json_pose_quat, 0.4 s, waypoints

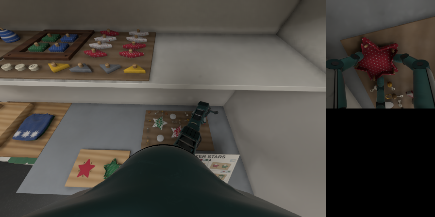R 552 -299 37, 0 1 -100, -72 70 0, 77, tips 0 -54 152, 37 21 152, -38 22 152. Base. Camera 102 0 832, 56 0 -83, 1 -100 0
{"arm": {"position": [0.552, -0.299, 0.037], "rotation": [0.003, -0.388, 0.922, 0.001], "gripper": 0.077, "thumb": [0.000, -0.054, 0.152], "index": [0.037, 0.021, 0.152], "middle": [-0.038, 0.022, 0.152]}, "base": [0.000, 0.000, 0.000]}

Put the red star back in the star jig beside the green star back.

{"arm": {"position": [0.552, -0.298, 0.052], "gripper": 0.062, "thumb": [0.000, -0.040, 0.151], "index": [0.032, 0.015, 0.151], "middle": [-0.030, 0.014, 0.150]}}
